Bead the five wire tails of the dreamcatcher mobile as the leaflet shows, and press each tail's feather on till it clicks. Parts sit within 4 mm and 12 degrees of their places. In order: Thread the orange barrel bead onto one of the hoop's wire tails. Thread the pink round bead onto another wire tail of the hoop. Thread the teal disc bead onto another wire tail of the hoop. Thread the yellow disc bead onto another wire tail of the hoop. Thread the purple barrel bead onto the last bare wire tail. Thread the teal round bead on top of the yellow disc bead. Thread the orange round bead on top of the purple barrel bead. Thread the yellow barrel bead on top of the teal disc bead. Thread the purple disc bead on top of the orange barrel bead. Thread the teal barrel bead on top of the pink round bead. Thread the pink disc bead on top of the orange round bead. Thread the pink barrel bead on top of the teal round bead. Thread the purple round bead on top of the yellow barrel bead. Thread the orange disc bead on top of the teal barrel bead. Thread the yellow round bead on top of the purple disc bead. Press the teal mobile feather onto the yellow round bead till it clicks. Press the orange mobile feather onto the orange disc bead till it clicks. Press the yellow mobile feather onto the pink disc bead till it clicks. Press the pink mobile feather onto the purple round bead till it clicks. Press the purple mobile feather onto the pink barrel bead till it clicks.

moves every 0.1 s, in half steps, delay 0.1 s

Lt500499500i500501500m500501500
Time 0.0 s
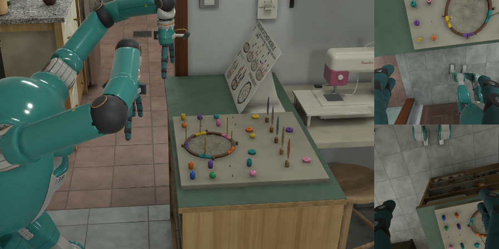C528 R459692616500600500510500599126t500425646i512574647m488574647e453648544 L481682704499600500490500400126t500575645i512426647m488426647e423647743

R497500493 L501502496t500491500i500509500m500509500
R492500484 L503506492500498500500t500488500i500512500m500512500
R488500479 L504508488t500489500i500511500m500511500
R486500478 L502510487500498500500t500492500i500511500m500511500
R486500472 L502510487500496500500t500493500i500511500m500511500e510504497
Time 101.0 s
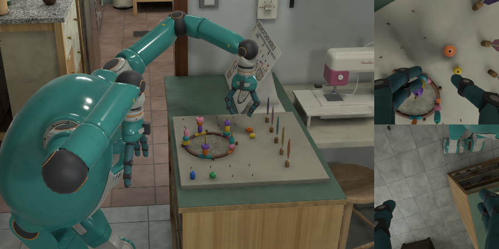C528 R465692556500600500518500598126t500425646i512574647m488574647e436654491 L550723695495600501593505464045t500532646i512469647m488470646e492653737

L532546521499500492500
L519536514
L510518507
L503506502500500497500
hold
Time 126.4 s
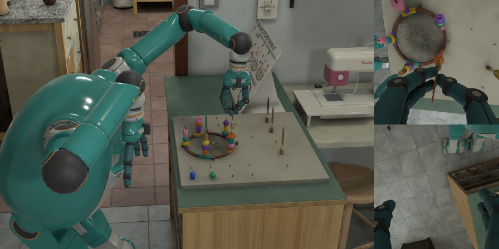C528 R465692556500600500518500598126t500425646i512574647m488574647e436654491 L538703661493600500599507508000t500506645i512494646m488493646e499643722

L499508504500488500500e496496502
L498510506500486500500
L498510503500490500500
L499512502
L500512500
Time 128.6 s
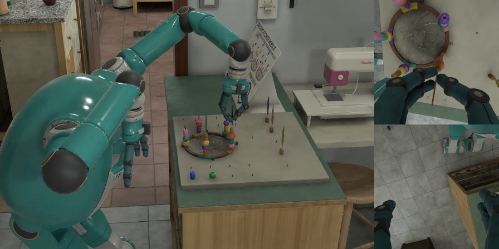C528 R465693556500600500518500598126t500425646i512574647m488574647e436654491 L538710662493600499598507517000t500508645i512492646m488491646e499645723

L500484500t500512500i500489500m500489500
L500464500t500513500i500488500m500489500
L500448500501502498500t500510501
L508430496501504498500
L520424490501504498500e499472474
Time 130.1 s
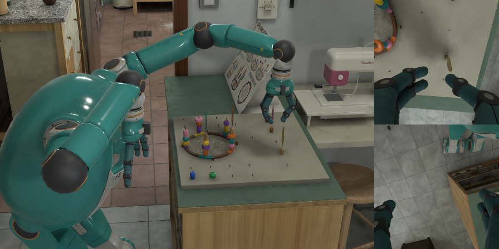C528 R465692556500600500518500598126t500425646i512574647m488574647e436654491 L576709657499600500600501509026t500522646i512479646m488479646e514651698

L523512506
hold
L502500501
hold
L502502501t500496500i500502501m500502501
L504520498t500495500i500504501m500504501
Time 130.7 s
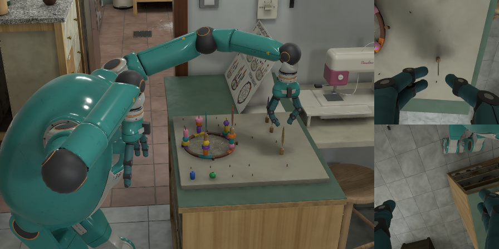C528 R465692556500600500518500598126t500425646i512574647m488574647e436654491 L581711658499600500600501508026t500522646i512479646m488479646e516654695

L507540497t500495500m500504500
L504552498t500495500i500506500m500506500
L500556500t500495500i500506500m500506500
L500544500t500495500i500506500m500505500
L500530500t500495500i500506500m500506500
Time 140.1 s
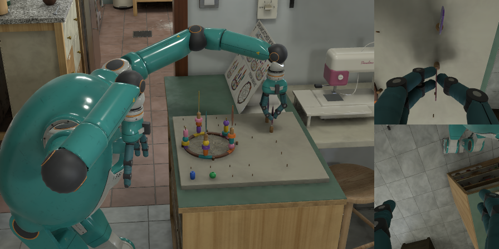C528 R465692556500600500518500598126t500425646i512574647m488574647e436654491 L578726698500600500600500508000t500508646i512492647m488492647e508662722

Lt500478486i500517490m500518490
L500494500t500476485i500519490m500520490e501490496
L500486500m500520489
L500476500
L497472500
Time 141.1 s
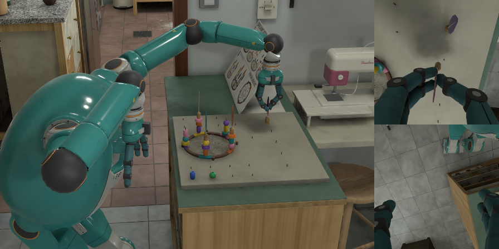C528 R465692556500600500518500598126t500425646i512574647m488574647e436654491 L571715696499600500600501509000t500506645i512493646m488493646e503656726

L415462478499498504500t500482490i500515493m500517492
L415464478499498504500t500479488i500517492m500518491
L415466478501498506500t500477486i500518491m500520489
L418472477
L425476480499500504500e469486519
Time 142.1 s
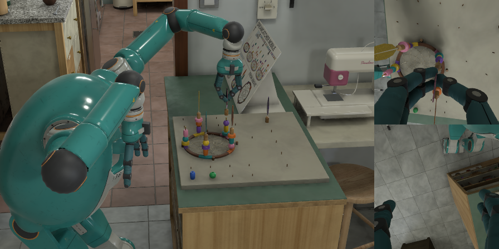C528 R465692556500600500518500598126t500425646i512574647m488574647e436654491 L534703686494600500599506512000t500506645i512494646m488493646e487650740

hold
L502502501499498502500
L502506504497494500500
L501510506497490500500
L501510506497490500500
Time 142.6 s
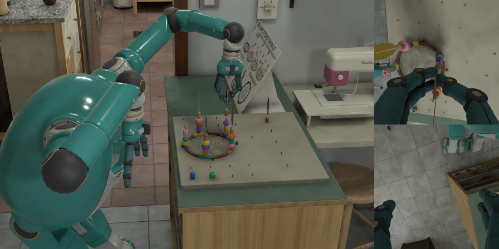C528 R465692556500600500518500598126t500425646i512574647m488574647e436654491 L535704686493600498599507515000t500506645i512493646m488493646e487650740

L500510503498494499500
L502512501
L500512500
L500512500
L500512500
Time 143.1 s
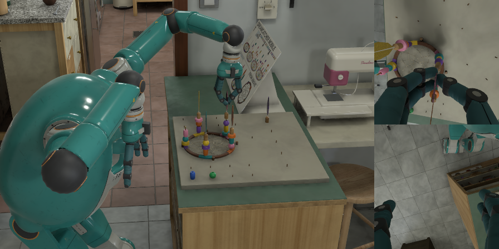C528 R465692556500600500518500598126t500425646i512574647m488574647e436654491 L535707686494600497598507518000t500506645i512493646m488493646e486652741

L500512500
L500510500
L500510500
L500514500t500482490i500514494m500517491
L500518500t500479488i500516493m500519490
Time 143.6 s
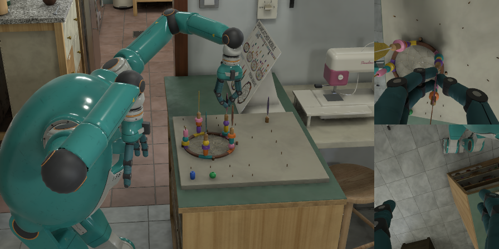C528 R465692556500600500518500598126t500425646i512574647m488574647e436654491 L535709686494600497598506518000t500506645i512494646m488494646e486652741

Lt500477486i500517492m500520489
hold
hold
L500508503t500484491i500512494m500515493
L500504503t500495498i500504499m500505499
Lt500501500i500499500m500499500
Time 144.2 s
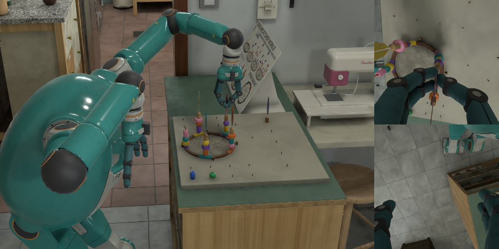C528 R465693556500600500518500598126t500425646i512574647m488574647e436654491 L535709686494600497598507518000t500506644i512494646m488494646e486652741

L500504500t500502500i500498500m500498500
L500498500t500503500i500497500m500497500
L500484500t500504500i500496500m500496500
L500462500t500514500i500488500m500488500
L500444500501502498500t500512500
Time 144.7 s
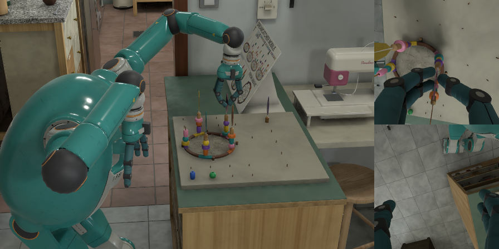C528 R465692556500600500518500598126t500425646i512574647m488574647e436654491 L535707687494600497598507518005t500511645i512489646m488489646e486652741

L505424504501504498500
L513414509501504498500e501474486
L534426525501504498500
L557454541502504497500t500501501i500499501
L570498550502504497500m500499500
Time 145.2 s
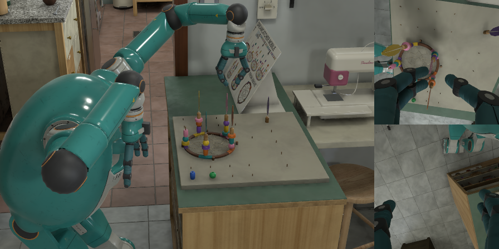C528 R465692556500600500518500598126t500425646i512574647m488574647e436654491 L540688690495600498599505515025t500522645i512480646m488479646e486647738

L573532553501504498500
L572550554501504498500
L570556553501504496500
L570558550502504494500
L570556550
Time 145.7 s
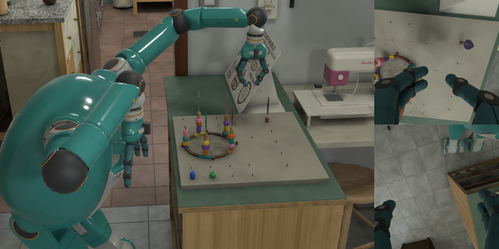C528 R465692556500600500518500598126t500425646i512574647m488574647e436654491 L559697705497600499599503511027t500523646i512479647m488478646e492651735

L566554548502504497500
L560550543e532516473
L547540534501502496500
L534528525501502496500
L518516513
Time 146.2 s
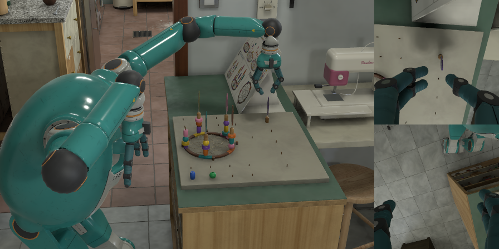C528 R465692556500600500518500598126t500425646i512574647m488574647e436654491 L574710717499600500600501508027t500523646i512479647m488478646e501656729

hold
hold
hold
L500520500t500495500i500505500m500504501
L501544498t500494500i500506500m500504501
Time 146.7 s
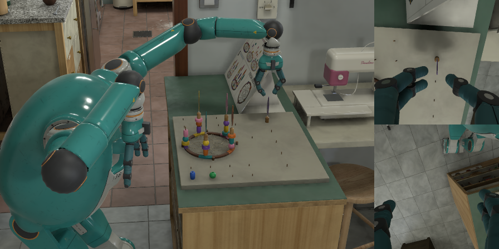C528 R465692556500600500518500598126t500425646i512574647m488574647e436654491 L576711718500600500600500508027t500523646i512479647m488478646e502657728

L500556500t500494500i500506500m500505500
L500554500t500494500i500506500m500506500
L500544500t500494500i500506500m500506500
L500530500t500494500i500506500m500506500
L500516500t500494500i500506500m500506500
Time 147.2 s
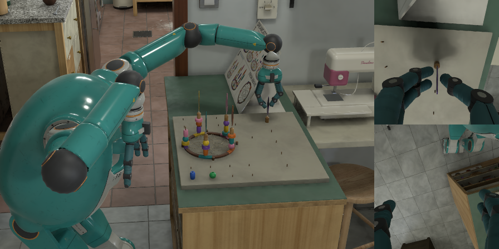C528 R465692556500600500518500598126t500425646i512574647m488574647e436654491 L576724718500600500600500508009t500513646i512488647m488486647e502661730

L500508500t500494500i500506500m500506500
Lt500495499i500506499m500506499
Lt500495498i500504498m500504498
Lt500486493i500511495m500511495
Lt500478487i500517491m500517491
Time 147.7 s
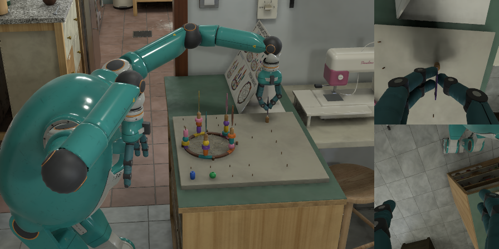C528 R465692556500600500518500598126t500425646i512574647m488574647e436654491 L576726718500600500600500508000t500508646i512494647m488492647e502662730

L500494500t500475485i500519490m500520490
L500486500t500476485i500520489
L500478500m500520490
L498470499
L485460494
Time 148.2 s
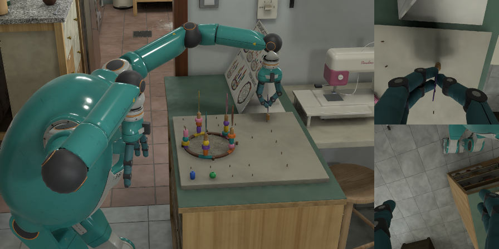C528 R465692556500600500518500598126t500425646i512574647m488574647e436654491 L576723717500600500600500508000t500506645i512494646m488492646e502661730

L467454488
L444448479500500503500
L428442473
L421442470500498503500
L417446467e452478532
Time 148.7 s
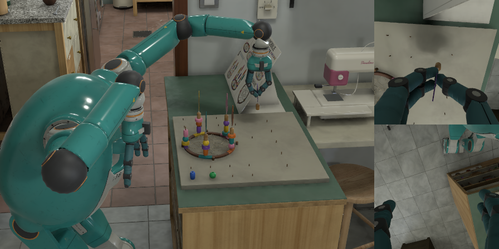C528 R465692556500600500518500598126t500425646i512574647m488574647e436654491 L563709712499600500600501508000t500506645i512494646m488492646e494656736

L414448465499498504500e456480527
L413450464
L412458458
L410466454499500504500
L409478449499498504500
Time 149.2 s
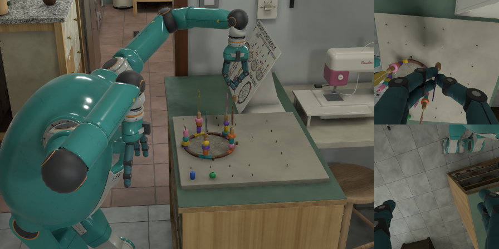C528 R465692556500600500518500598126t500425646i512574647m488574647e436654491 L540696702498600500600502510000t500506645i512494646m488492646e482652744

L412490444499498504500
L415502441
L417512437499500504500
L419522434498498506500
L422526434
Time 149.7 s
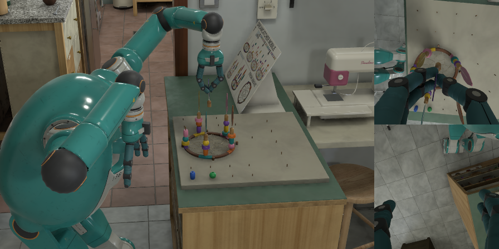C528 R465692556500600500518500598126t500425646i512574647m488574647e436654491 L517696686496600500599504511000t500506645i512494646m488492646e478651746

L425526436e511484485
L432524441499500504500e514478481
L445520453
L462514467
L480508483
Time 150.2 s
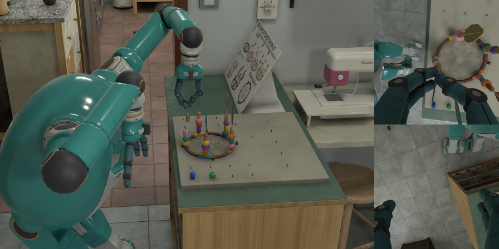C528 R465692556500600500518500598126t500425646i512574647m488574647e436654491 L500702671494600500599506511000t500506645i512494646m488492646e481648742

hold
hold
hold
hold
L500500500500498500500
L501504498500492500500
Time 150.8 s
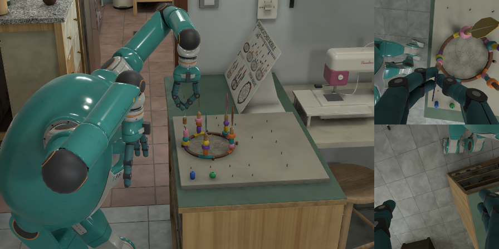C528 R465692556500600500518500598126t500425646i512574647m488574647e436654491 L498703669493600500599507511000t500506645i512494646m488492646e482647741

L502508497500486500500
L504510495500484500500
L502510497500488500500
L501512498
L500512500
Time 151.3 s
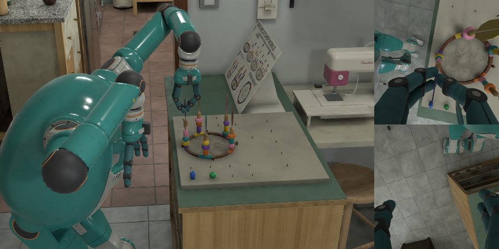C528 R465692556500600500518500598126t500425646i512574647m488574647e436654491 L499705669494600499597506522000t500506645i512494646m488492646e482647741

L500512500t500477486m500521489
L500512500
L500512500
L500512500
L500510500
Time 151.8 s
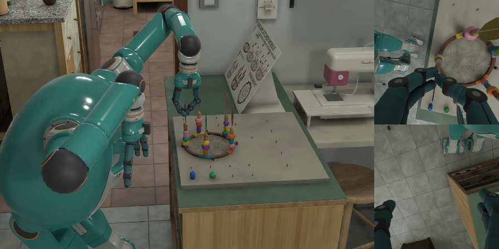C528 R465692556500600500518500598126t500425646i512574647m488574647e436654491 L499708669494600499597506522000t500506645i512494646m488492646e483648741

L500512500
L499516502
L499516502
Li500519490m500520490
L502500501
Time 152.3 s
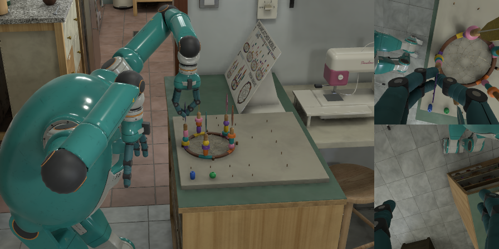C528 R465692556500600500518500598126t500425646i512574647m488574647e436654491 L498709669494600499597506522000t500506645i512495646m488493646e483648741

hold
hold
hold
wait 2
L498502499t500486493i500511495m500511495
L498500499t500499500i500501500m500501500
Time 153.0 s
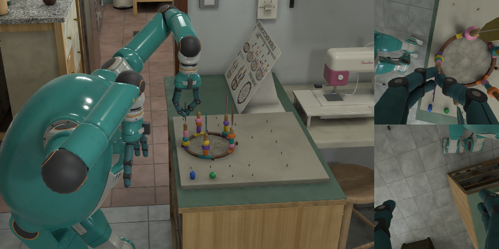C528 R465692556500600500518500598126t500425646i512574647m488574647e436654491 L499708669494600499597507522000t500506645i512495646m488493646e483648741

Lt500501500i500499500m500499500
L500500500t500502500i500497500m500497500
L500494500t500503499i500496499m500496499
L500484500t500507500i500492500m500493500
L500466497t500517499i500485500m500485500
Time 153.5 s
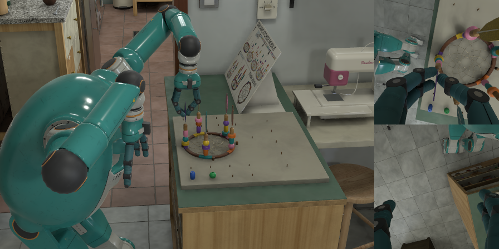C528 R465692556500600500518500598126t500425646i512574647m488574647e436654491 L498708669494600499597507522001t500509645i512492646m488490646e483648741

L500452493500500497500t500523501i500478501m500479501
L503438482t500518500i500481500
L502430470501500496500i500488500
L496438450t500504500
L485456435502500497500
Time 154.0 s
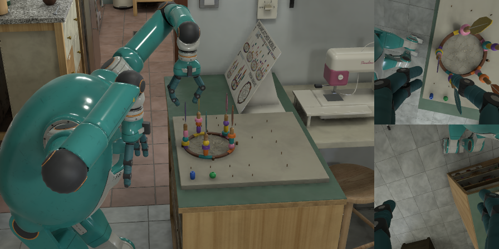C528 R465692557500600500518500598126t500425646i512574647m488574647e436654491 L499694665496600499597504522047t500533645i512469646m488469647e484644738

L467484437501500496500
L455508450e528486458
L456518468500500497500e527500470
L469518482
L484510491
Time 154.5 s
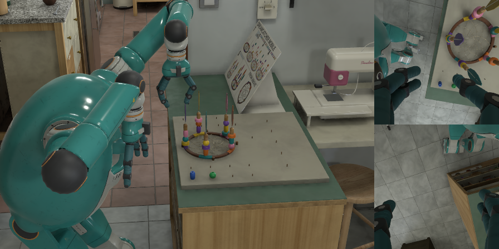C528 R465692556500600500518500598126t500425646i512574647m488574647e436654491 L491690651500600500598500522049t500534646i512467646m488467647e492637725

hold
hold
hold
hold
L500500500
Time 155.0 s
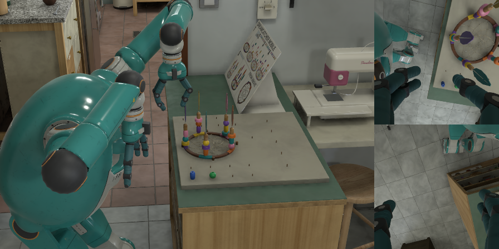C528 R465692556500600500518500598126t500425646i512574647m488574647e436654491 L489692649500600500598500522049t500534646i512467646m488467647e493637724

hold
hold
hold
hold
hold
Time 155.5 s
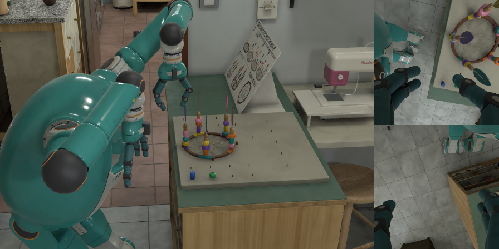C528 R465692556500600500518500598126t500425646i512574647m488574647e436654491 L489692649500600500598500522049t500534646i512467646m488467647e493637724

done
